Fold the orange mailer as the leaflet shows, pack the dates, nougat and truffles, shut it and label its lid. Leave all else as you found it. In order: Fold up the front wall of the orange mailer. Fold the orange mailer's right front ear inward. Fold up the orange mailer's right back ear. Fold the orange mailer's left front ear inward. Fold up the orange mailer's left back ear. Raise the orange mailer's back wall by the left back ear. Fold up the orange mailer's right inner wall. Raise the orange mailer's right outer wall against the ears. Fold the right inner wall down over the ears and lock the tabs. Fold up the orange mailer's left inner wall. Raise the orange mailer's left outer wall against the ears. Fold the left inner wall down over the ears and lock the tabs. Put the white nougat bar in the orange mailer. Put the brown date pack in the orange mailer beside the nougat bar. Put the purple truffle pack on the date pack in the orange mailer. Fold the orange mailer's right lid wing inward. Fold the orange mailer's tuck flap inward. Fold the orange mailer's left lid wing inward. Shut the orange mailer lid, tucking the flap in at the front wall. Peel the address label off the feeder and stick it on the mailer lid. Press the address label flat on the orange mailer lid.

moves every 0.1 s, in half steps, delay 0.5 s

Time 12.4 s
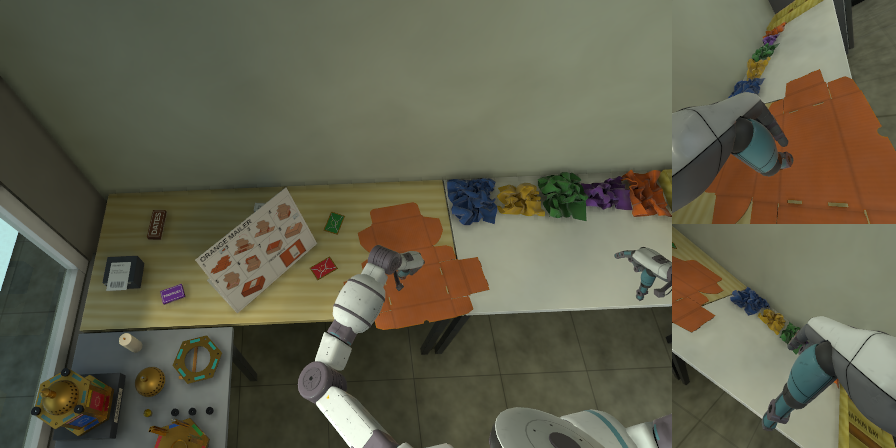C562 R729857398501600501479499598086t521486652i522629653m508555593e731725293 L562920425500600500413500451004t521459653i524425655m508445593e485876317

L500500500499502502500
hold
L500500500500500500500
hold
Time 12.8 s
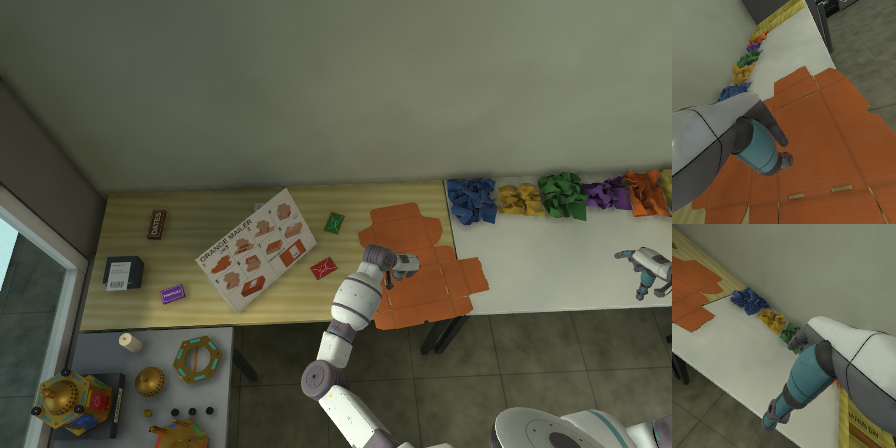C562 R729857398501600501479499598086t521486652i522629653m508555593e731725293 L559926426500600500407500464004t521459653i524425655m508445593e487877318

hold
hold
L496516505
L492534507
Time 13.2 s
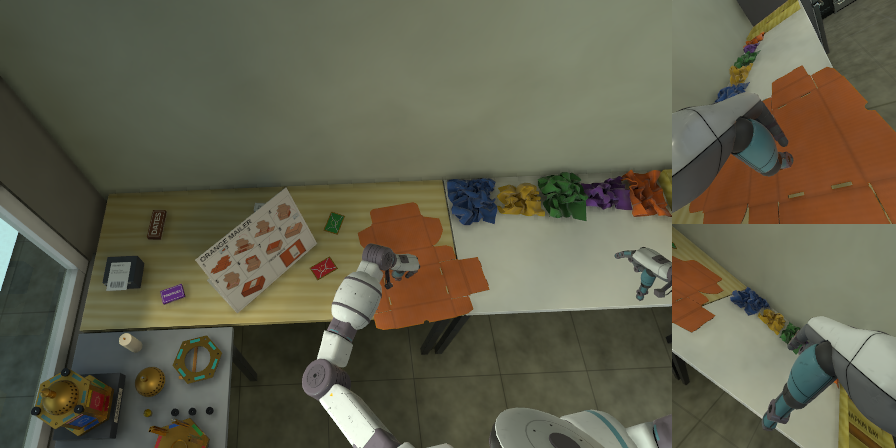C562 R729857398500600501479499598086t521486652i522629653m508555593e731725293 L559926426500600500407500464004t521459653i524425655m508445593e487876319

L492544507
L492538507t501502500i500498500
L496532505t500504500i499496500e504504501
L499528502
L498520499
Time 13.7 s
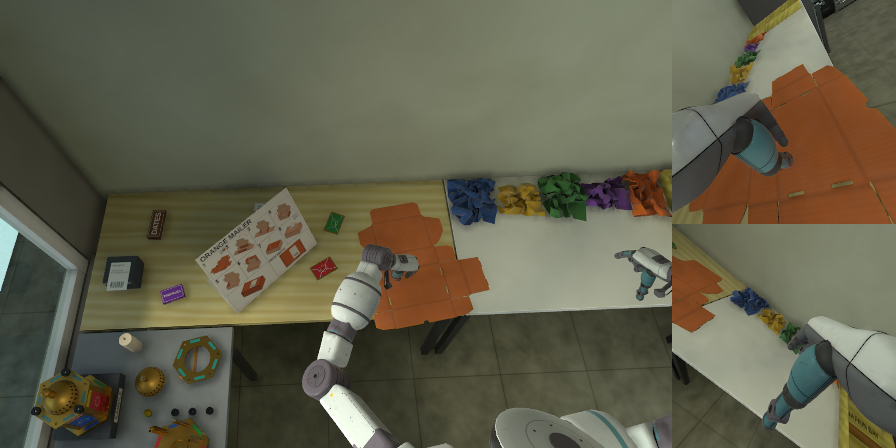C562 R729857398500600501479499598086t521486652i522629653m508555593e731725293 L558930427500600500407500464004t521459653i524425655m508445593e488877319

Li499495501
Li499494501
Lt500502500
Lt500503501i499493502
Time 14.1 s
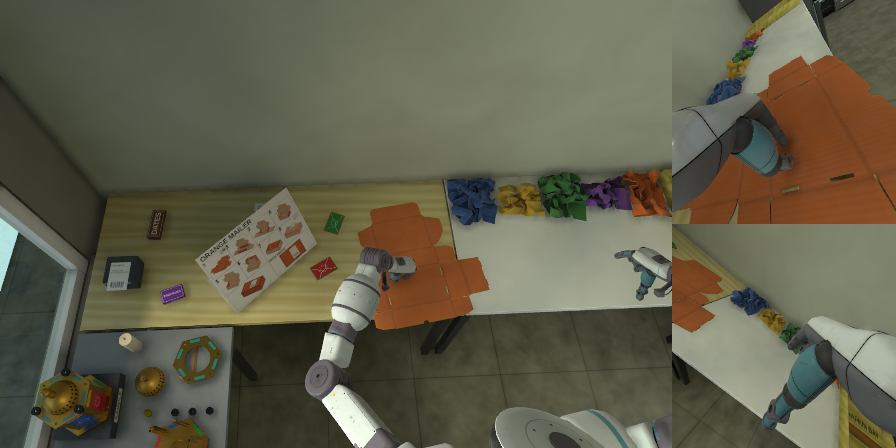C562 R729857398500600501479499598086t521486652i522629653m508555593e731725293 L558935428501600500407501464007t521462653i524425654m508445593e490878319

Li499493502
Li499492502
R500504503 Lt501504501i499491502
R499510502
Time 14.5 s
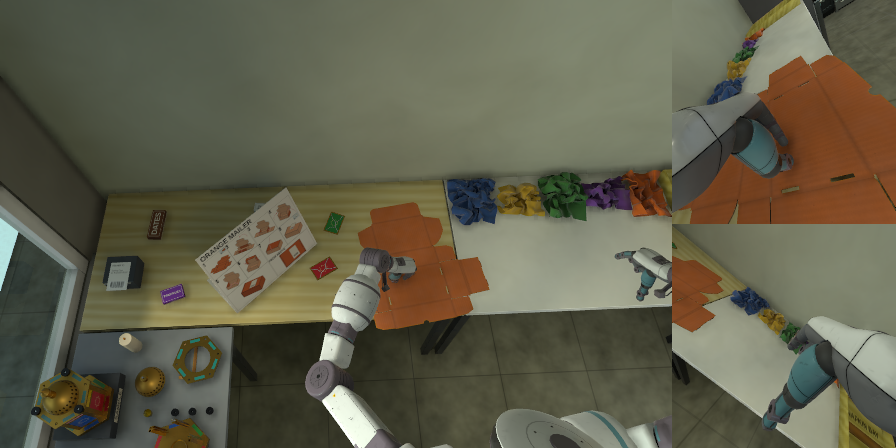C562 R729857398500600501479499598086t521486652i522629653m508555593e731725293 L558935428501600500407501464007t521462653i524424654m508445593e490879319

R500516500 Li498490502
R500520500503498500500 Lt500505501
R500524497 Li498489502
R498530496 Lt501506501i498488502
R498534496503498500500
R494540495503496500500 Lt501506501i498487502
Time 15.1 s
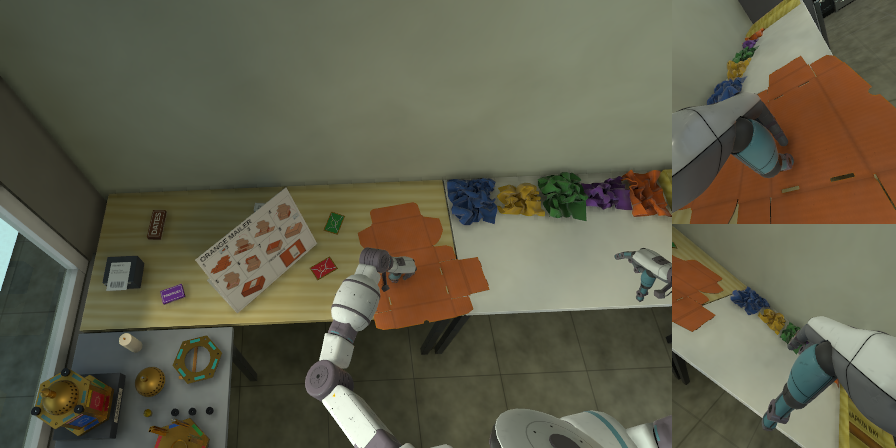C562 R729858397500600501479499598086t521486652i522629653m508555593e732726293 L558935428501600500407501464007t521461653i524424654m508445593e489879319

R494544495503496500500
R491550496504496501500 Li498487503
R486552495506498499500 Li498487503
R482554494506496499500 Li498486503
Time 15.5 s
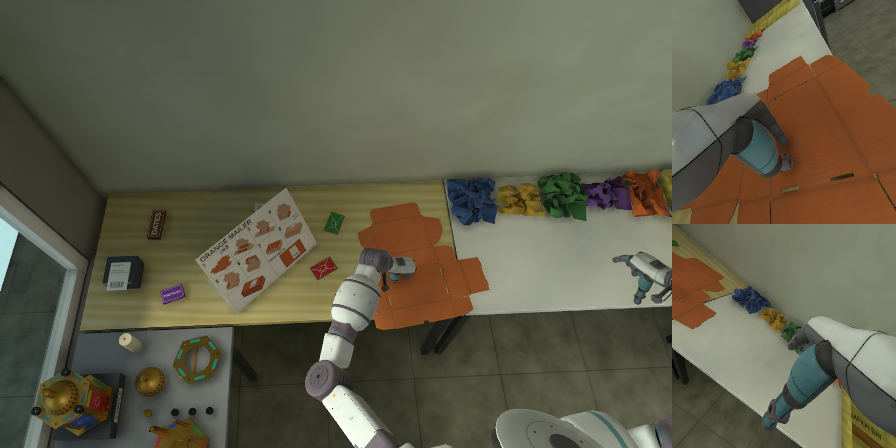C562 R730864396501600503478498598086t521486652i522629653m508555593e738731292 L558935428501600500407501464008t521462653i524423654m508445593e489879319

R476556495506494499500 Lt500503501
R471560496507494500500 Lt499502501i497486502
R465560497507494500500 Li497486502
R460562497507494500500 Lt499501500i497486502
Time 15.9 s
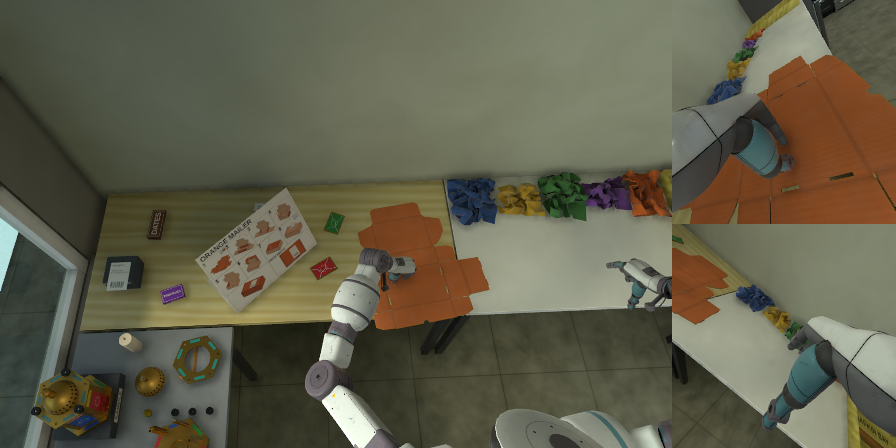C562 R728873395500600506475495597086t521486652i522629653m508555593e746740290 L557935428501600500407501464010t522464653i524423654m508445593e489879319

R456560499509494502500e538578499 Li498486502
R447558501509494502500e538584499 Lt499500500
R439554502512494501500e536590499 Lt499499500
R435552504512494501500e534594498
